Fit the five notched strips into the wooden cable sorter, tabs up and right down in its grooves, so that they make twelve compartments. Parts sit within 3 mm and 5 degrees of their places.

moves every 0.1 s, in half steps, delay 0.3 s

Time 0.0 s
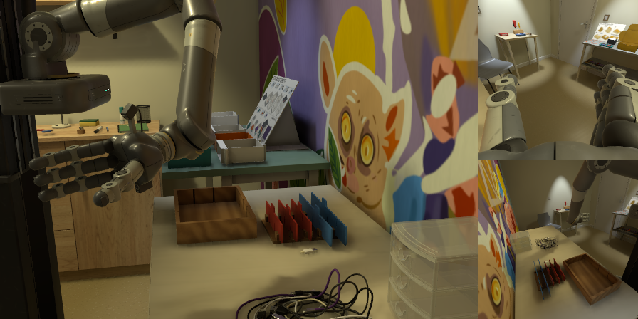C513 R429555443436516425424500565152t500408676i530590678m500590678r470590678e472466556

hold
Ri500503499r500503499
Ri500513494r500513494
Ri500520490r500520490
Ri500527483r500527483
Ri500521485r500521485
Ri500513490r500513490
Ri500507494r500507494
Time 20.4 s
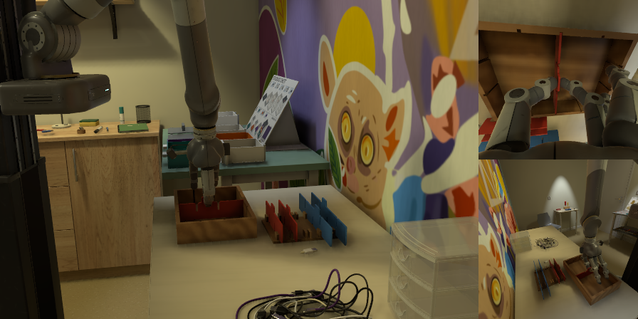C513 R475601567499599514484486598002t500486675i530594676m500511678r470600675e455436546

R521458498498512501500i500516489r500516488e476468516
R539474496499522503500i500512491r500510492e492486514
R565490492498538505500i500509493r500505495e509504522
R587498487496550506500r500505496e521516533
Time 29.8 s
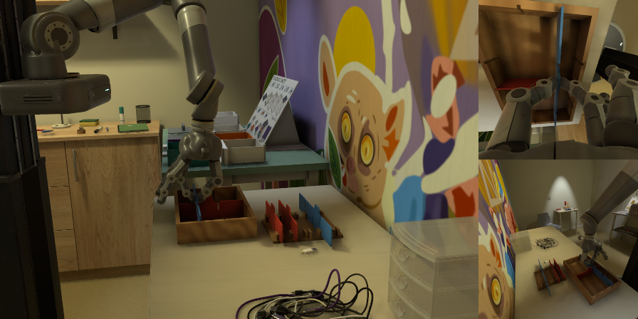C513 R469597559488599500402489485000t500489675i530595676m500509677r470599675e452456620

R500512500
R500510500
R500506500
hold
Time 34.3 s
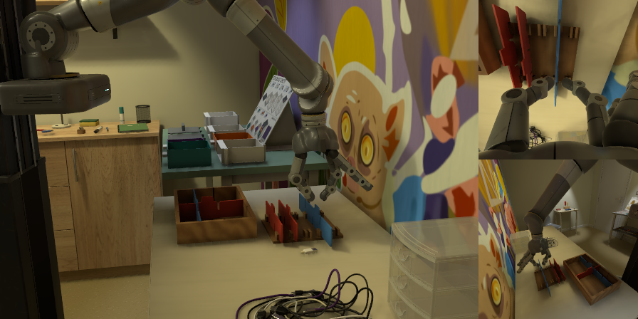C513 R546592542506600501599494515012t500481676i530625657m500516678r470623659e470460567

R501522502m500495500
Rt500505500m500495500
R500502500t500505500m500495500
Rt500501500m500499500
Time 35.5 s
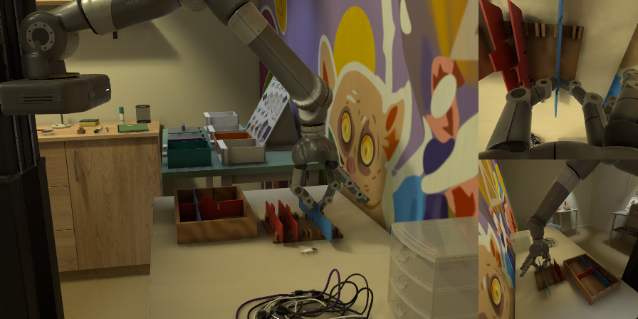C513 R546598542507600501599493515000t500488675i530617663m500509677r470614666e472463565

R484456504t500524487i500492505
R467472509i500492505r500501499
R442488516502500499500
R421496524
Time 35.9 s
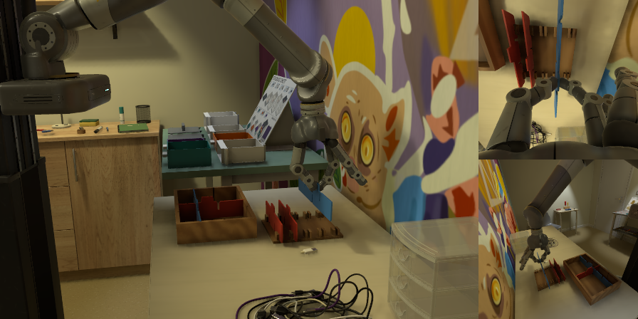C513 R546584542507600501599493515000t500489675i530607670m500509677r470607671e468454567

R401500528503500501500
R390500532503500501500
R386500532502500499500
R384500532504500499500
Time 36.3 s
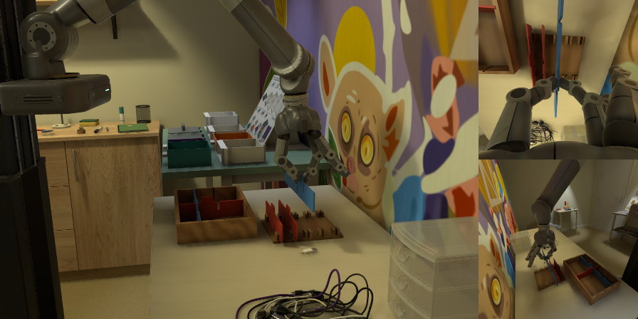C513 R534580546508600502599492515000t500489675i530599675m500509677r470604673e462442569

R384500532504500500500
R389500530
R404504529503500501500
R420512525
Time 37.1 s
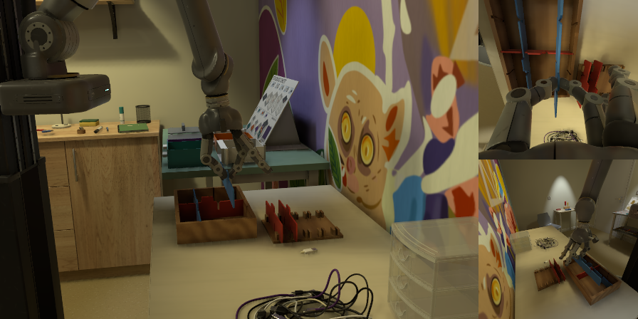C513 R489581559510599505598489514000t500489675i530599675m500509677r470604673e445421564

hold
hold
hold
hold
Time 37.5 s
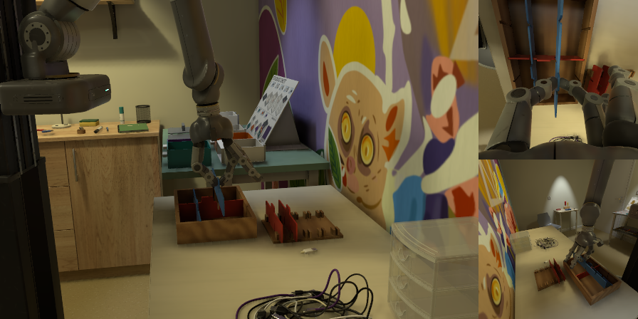C513 R483587560509599506598490514000t500489675i530599675m500509677r470604673e447424559

R500500500
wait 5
R501502502
R501506502
R501510502
R500510500
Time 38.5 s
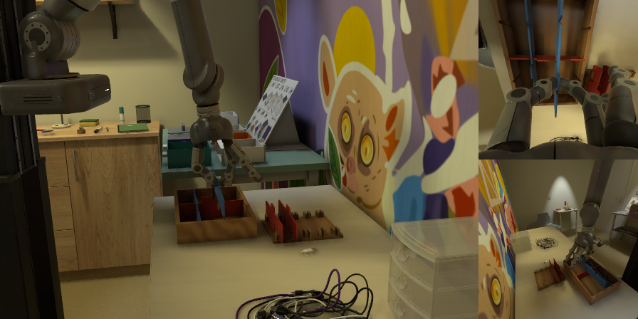C513 R483587560509599506598490514000t500489675i530599675m500509677r470604673e447424559

R500510500
R499510498
R500508496
R500506496
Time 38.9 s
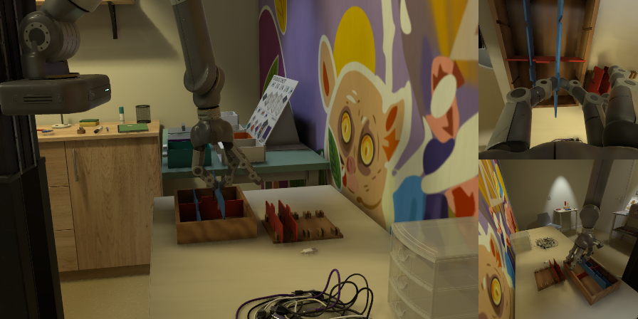C513 R483589561509599506598490514000t500489675i530599675m500509677r470604673e449425559

R498508501497500499500
R499510503496500500500
R499510503496500500500
R499510503
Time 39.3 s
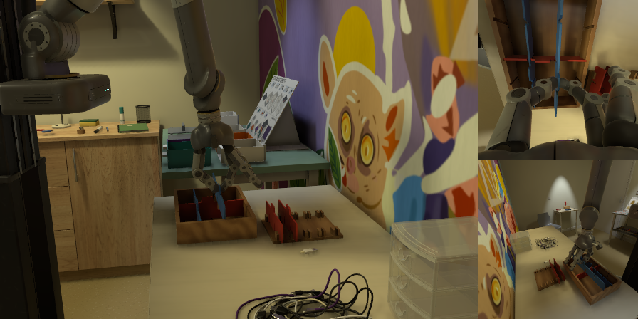C513 R483591560509599506598490514000t500489675i530599675m500509677r470604673e450427557

R498510501
R500510500
R500510500
R500510500
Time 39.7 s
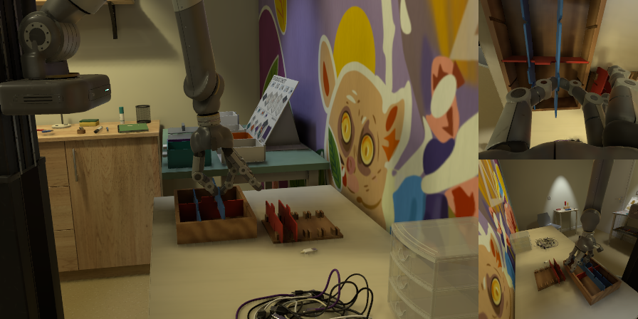C513 R483593561510599504598490515000t500489675i530599675m500509677r470604673e452428559

R500510500
R500510500
R500510500
R500512500
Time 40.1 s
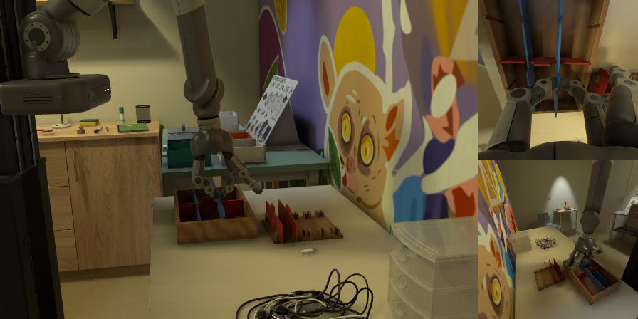C513 R483596561510599504598490515000t500489675i530599675m500509677r470604673e453430558

R500512500
R500510500
R500510500
R500510500
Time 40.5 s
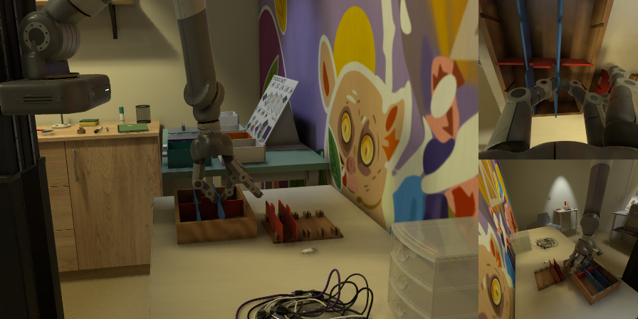C513 R483598561510599504598490515000t500489675i530599675m500509677r470604673e455433557

R500510500
R500508500
hold
hold
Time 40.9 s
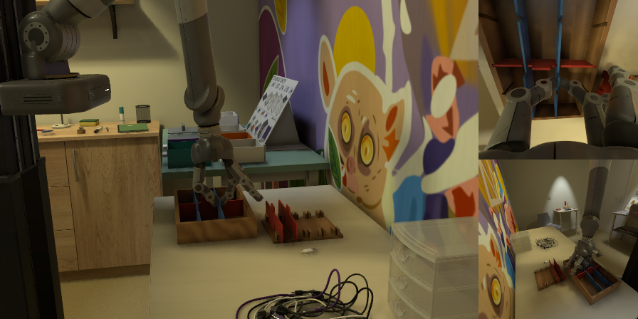C513 R483601561510599504598490515000t500489675i530599675m500509677r470604673e456435556

Rt500512495m500479490r500502499
R500502500t500500501m500499500r500501500
R500500500t500498500m500501500
R500498500t500497500m500502500
R500488500t500497499m500503499r500499501
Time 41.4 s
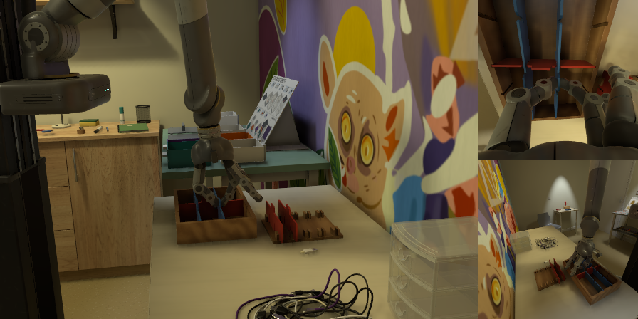C513 R483601561510599504598490515000t500489675i530599675m500509677r470604673e457435555

R498476501t500495500i500507496m500505500r500505497
R500460500t500495500i500514491m500505500r500513491
R506450498t500497500i500519487r500510493
R524458491t500499500r500512490
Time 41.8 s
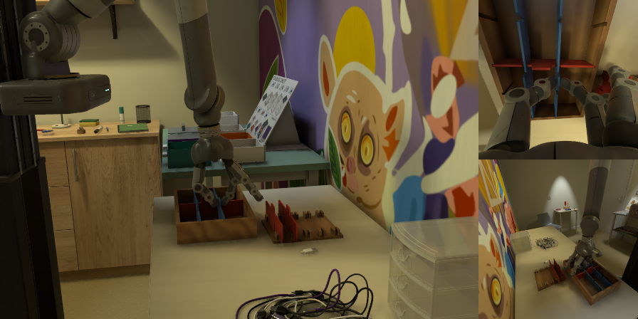C513 R483600561510599504598490515004t500485675i530599675m500512678r470604673e456434556

R545474483i500512491r500510492e496492540
R575490471499500503500i500507494r500509493e517516543
R599500463497500503500i500504496e531536535
R615506453497500503500i500501499e540552525
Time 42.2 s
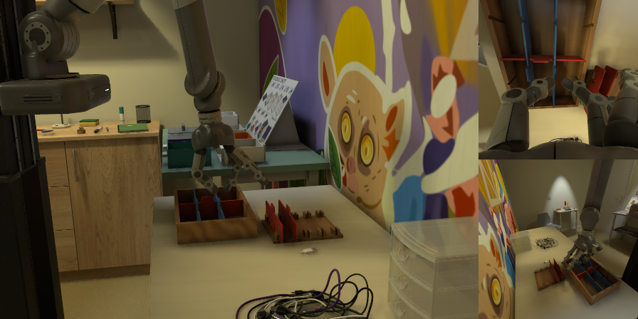C513 R484591560510599504598489515012t500481675i530615665m500517678r470614666e451427560

R620508451497500503500r500501499e545562517
R610510457i500503497
R590510467498500501500i500504496
R561508474i500505496r500502498
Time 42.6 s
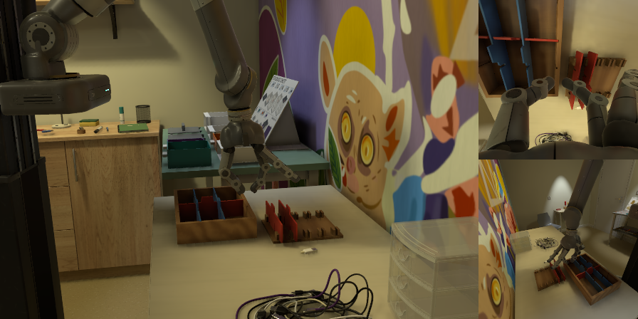C513 R506590552508600503599492515012t500481675i530620661m500517678r470623658e457434568

R537506485i500503497
R517502493i500503497
hold
hold
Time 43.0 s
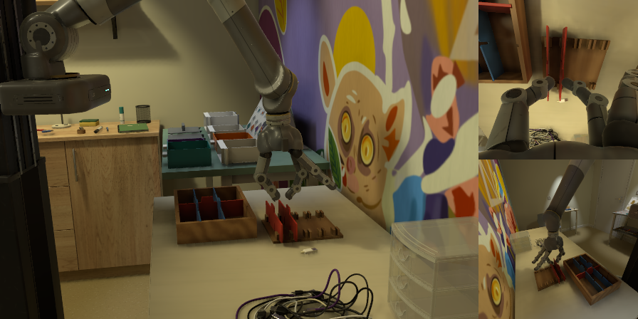C513 R525592544505600502599495515012t500481675i530622660m500517678r470623658e464446568

hold
hold
R500506500498500501500
R502514499
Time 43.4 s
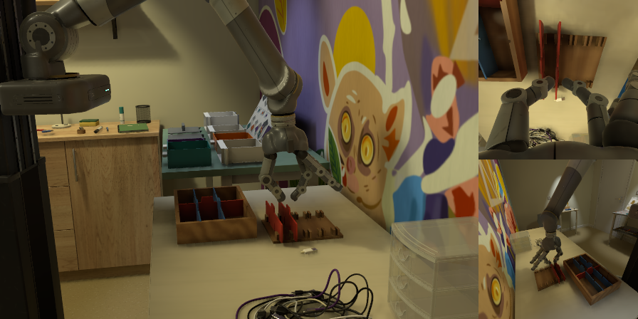C513 R528592543506600502599494515012t500481675i530624657m500517678r470623659e465448568

R502526499
R500534500t500503500m500496500r500502498
R498530501
R500520500t500504500m500495500
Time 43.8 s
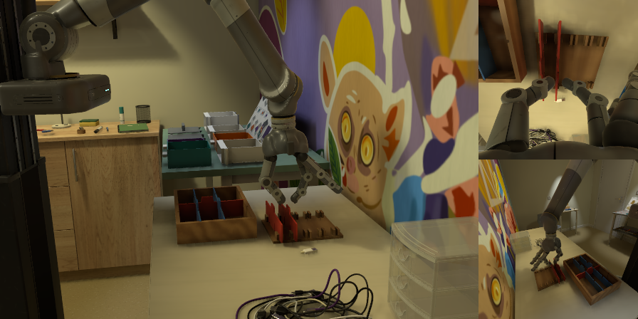C513 R528594543506600501599494515012t500481675i530624657m500517678r470623659e466449568

R500510500t500504500m500495500
Rm500495500
Rt500504501m500495500
Rt500503499m500493497
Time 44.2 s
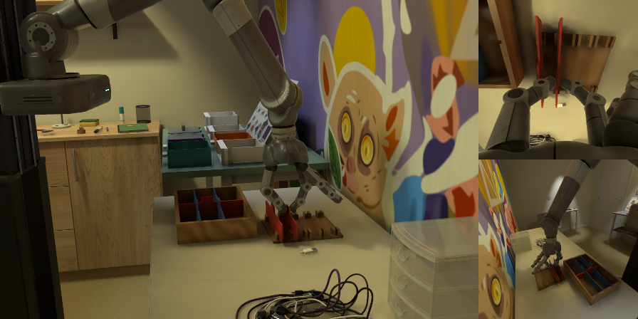C513 R528600543506600501599494515005t500484675i530624657m500513678r470622660e468453567

R500498500t500513494i500494505m500478489r500499500
R500490500t500522488i500493506m500466479r500496504
R500474500t500524486i500492506m500463476r500493506
R500452500t500525487i500492506m500462476r500493505
R498436501i500492506r500493505
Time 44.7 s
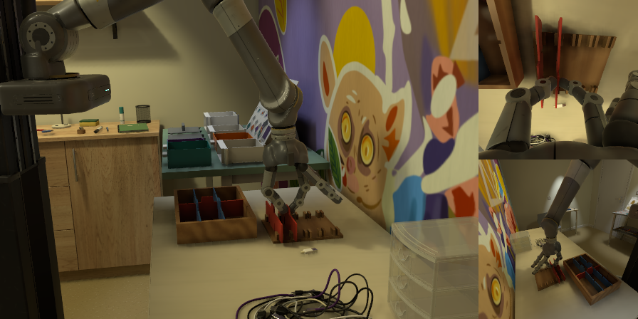C513 R528600543506600501599494515000t500487676i530623658m500509678r470621661e468453567

R498432501i500492505r500494504
R496438500501504502500i500492505r500493504
R484456502501514502500i500492505r500494504
R468474506500528500500t500524487i500492505r500494503e481472529
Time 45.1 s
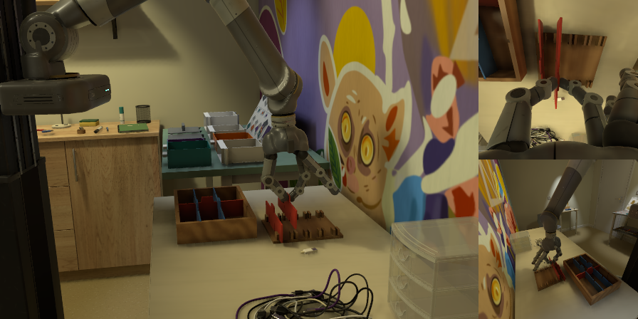C513 R528590543506600501599494515000t500488675i530613666m500509677r470612667e464446568

R442488512500550500500i500492504r500495503
R419496517500572500500
R400500518499588498500i500495502r500496502
R388500520499596498500
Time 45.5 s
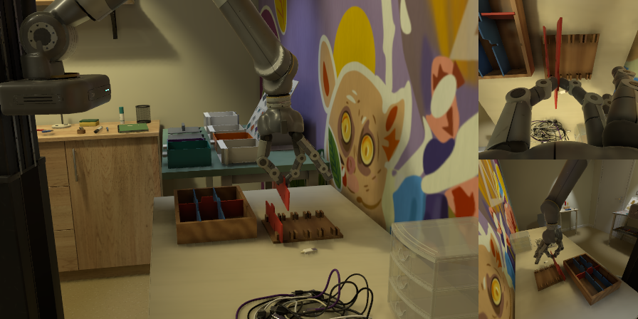C513 R525581544506600501600494507000t500488675i530604672m500509677r470605672e459438572

R382500522501600497500
R386500521500598496500i500498501r500498501
R401506517500586496500e469482547
R420514514500570496500e483494533
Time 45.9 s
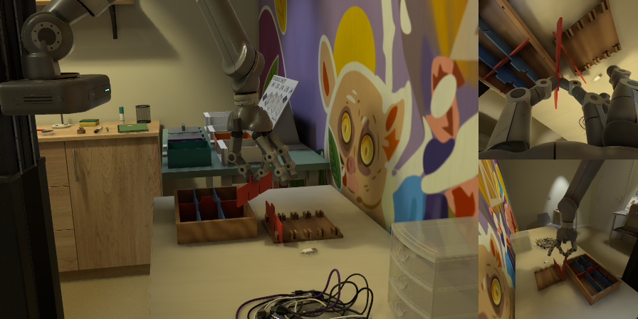C513 R503580548507600496581492442000t500488675i530596675m500509677r470599675e452430583

R444524511499548498500e500502511
R466530507500528500500e512510493
R484526502501512502500
R496516501
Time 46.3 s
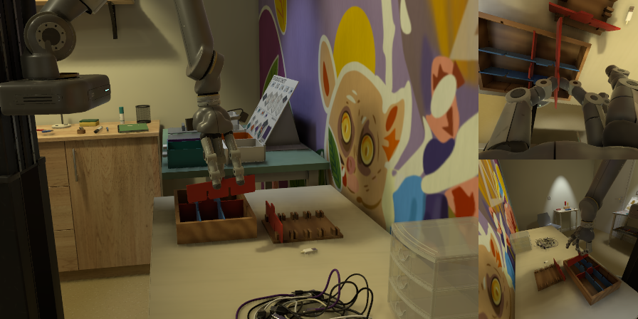C513 R481581552508599492527490404000t500488675i530595676m500509677r470597676e445425591

R500508500
R500502500
hold
hold
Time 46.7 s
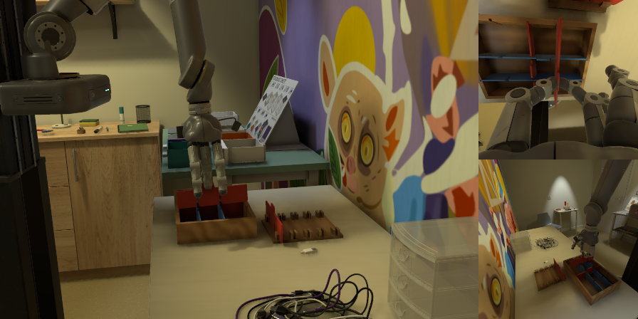C513 R476586552506599491514490402000t500488675i530595676m500509677r470597676e447427590

hold
hold
R500500500499500498500
hold
hold
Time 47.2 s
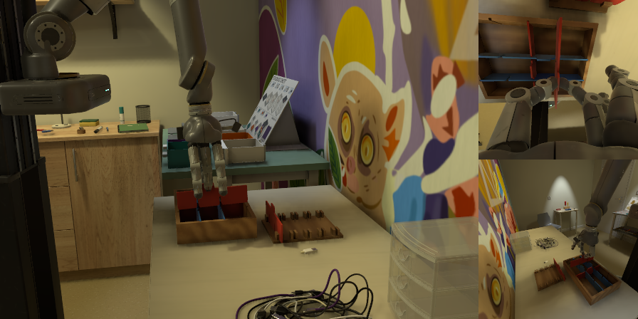C513 R476587553506599491515490402000t500488675i530595676m500509677r470597676e448427590

hold
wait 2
R502504499
R502508499
R500510500
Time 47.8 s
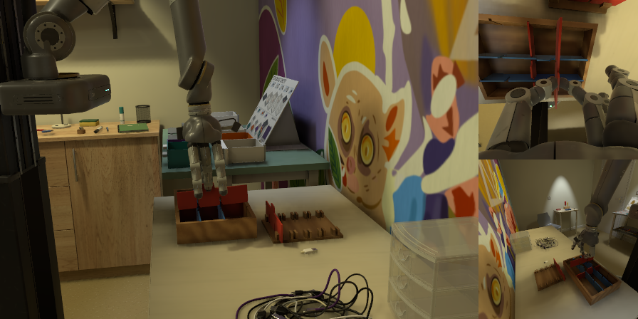C513 R476587553507599491515490402000t500488675i530595676m500509677r470597676e447427589

R500510500
R499510498
R497508499
R496506501
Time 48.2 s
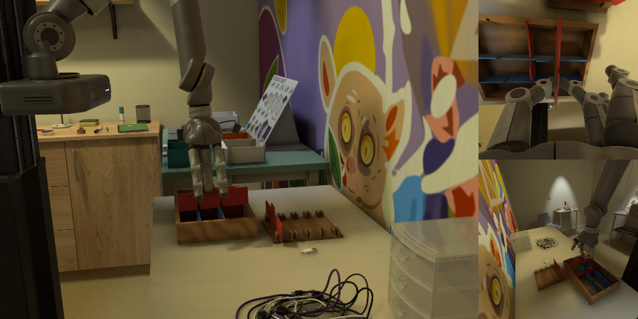C513 R476588552507599491515490402000t500488675i530595676m500509677r470597676e449428588

R498508501499500503500
R502510499498500507500
R504510500
R503510501500500504500
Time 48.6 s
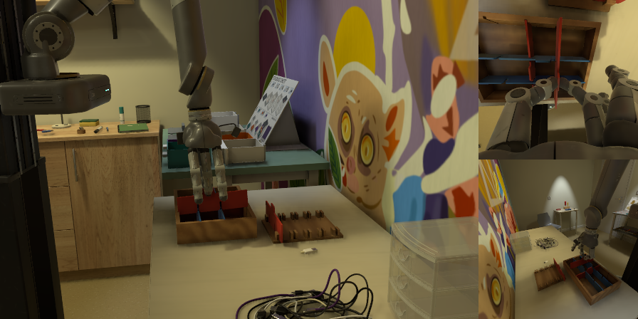C513 R476590552507599491515490402000t500488675i530595676m500509677r470597676e450428585

R499510498
R500510500
R501512502
R500510500
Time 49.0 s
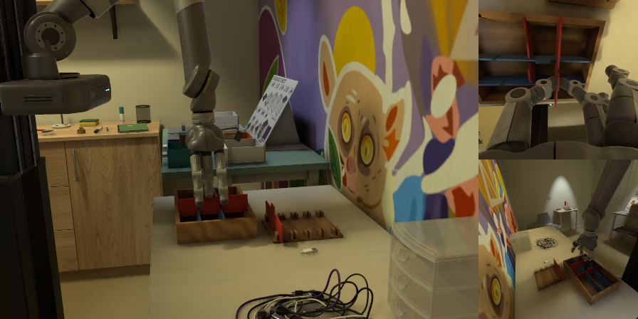C513 R476592552503599490515490402000t500488675i530595676m500509677r470597676e452433592

R502510499
R502510499
R500510500
R500510500
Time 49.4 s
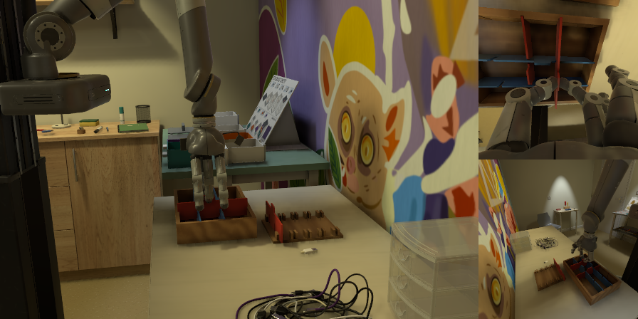C513 R476595553502599490515490402000t500488675i530595676m500509677r470597676e454435591

R500510500
R500512500
R500512500
R500510500
